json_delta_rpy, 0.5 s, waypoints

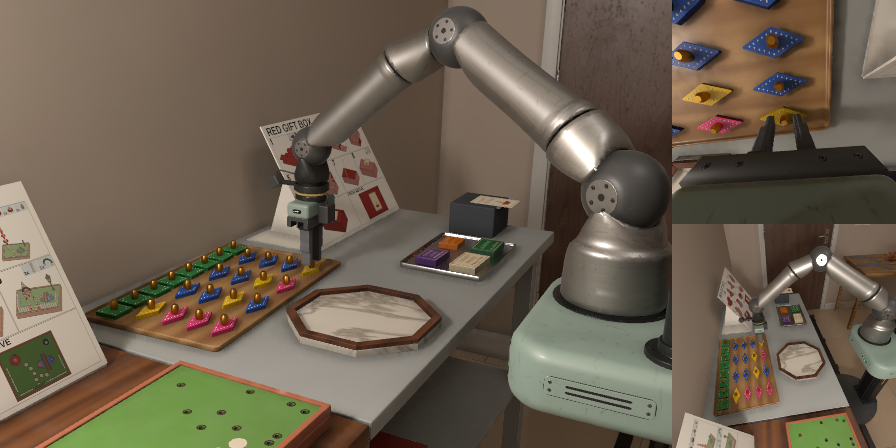R 632 -152 37, 0 0 -100, 1 -100 0, 26. Camera -93 1085 526, 46 -84 -28, -88 -48 1

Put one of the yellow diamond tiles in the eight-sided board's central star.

{"arm": {"position": {"x": 0.0, "y": -0.1, "z": -9.5}, "rotation": {"roll": 0.0, "pitch": -0.1, "yaw": 0.0}}}
